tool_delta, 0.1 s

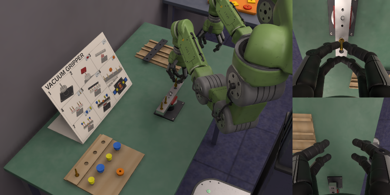R 320 981 1336, 0 100 0, 89 0 -46, 47, tips 18 -32 146, 18 31 146, -18 31 146, -18 -32 146. L 146 991 1109, 0 100 0, -89 0 46, 2, tips 18 9 147, 18 -9 147, -18 -5 146, -18 6 145. Base. Camera 1130, 0 71 70, 100 0 0

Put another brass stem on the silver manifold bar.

R500500500500500500499t500499500i500500500m500500500r500500500 L500501504500500500498t500488494i500519491m500515492r500486493 B500500500
